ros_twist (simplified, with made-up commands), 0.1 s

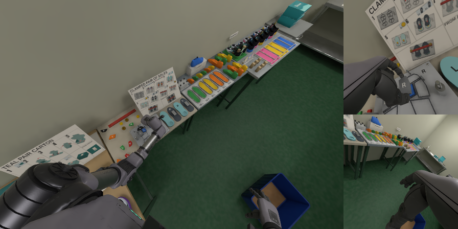R 296 -373 259, 0 0 -100, 100 0 0, 96, tips 15 -12 123, 26 105 124, 5 106 125, -16 106 122, -40 102 103. L 419 373 80, -1 0 -100, -18 -98 0, 26, tips 15 -17 125, 23 -72 126, 5 -43 68, -12 -41 60, -27 -39 55. Base. Head 32 64. Camera 213 33 957, 37 23 -90, 53 -85 0

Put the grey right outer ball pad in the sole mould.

right_twist: {linear: {x: 0.000, y: 0.000, z: 0.000}, angular: {x: 0.00, y: 0.00, z: 0.00}}
right_gripper: {position: 0.096}
right_thumb: {thumb_x: 0.000, thumb_y: 0.000, thumb_z: 0.000}
right_index: {index_x: 0.000, index_y: 0.000, index_z: 0.000}
right_middle: {middle_x: 0.000, middle_y: 0.000, middle_z: 0.000}
right_ring: {ring_x: 0.000, ring_y: 0.000, ring_z: 0.000}
right_little: {little_x: 0.000, little_y: 0.000, little_z: 0.000}
left_twist: {linear: {x: 0.062, y: -0.034, z: -0.035}, angular: {x: -0.02, y: -0.01, z: -0.03}}
left_gripper: {position: 0.011}
left_thumb: {thumb_x: 0.000, thumb_y: 0.000, thumb_z: 0.000}
left_index: {index_x: 0.000, index_y: 0.000, index_z: 0.000}
left_middle: {middle_x: 0.000, middle_y: 0.000, middle_z: 0.000}
left_ring: {ring_x: 0.000, ring_y: 0.000, ring_z: 0.000}
left_little: {little_x: 0.000, little_y: 0.000, little_z: 0.000}
cmd_vel: {linear: {x: 0.000, y: 0.000}, angular: {z: 0.00}}
head: {pan: 0.00, tilt: 0.00}
